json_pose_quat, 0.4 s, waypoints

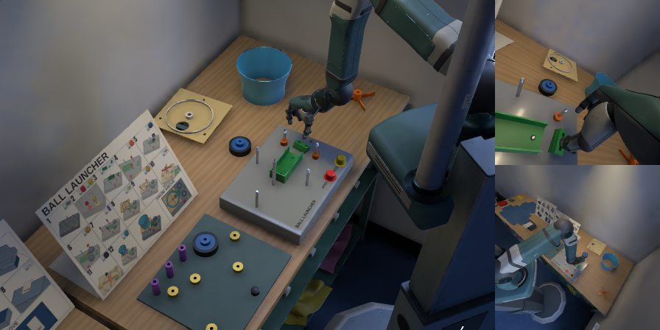R 497 181 978, -1 7 -100, 97 26 0, 35, tips 15 12 125, 15 81 126, 6 43 74. Base. Camera -683 785 2249, 63 -24 -74, -35 -94 0
{"arm": {"position": [0.497, 0.181, 0.978], "rotation": [0.027, -0.609, -0.792, -0.023], "gripper": 0.035, "thumb": [0.015, 0.012, 0.125], "index": [0.015, 0.081, 0.126], "middle": [0.006, 0.043, 0.074]}, "base": [0.000, 0.000, 0.000]}

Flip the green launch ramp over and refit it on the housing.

{"arm": {"position": [0.489, 0.167, 0.952], "rotation": [0.027, -0.611, -0.791, -0.022], "thumb": [0.015, 0.012, 0.124], "index": [0.015, 0.082, 0.125]}}
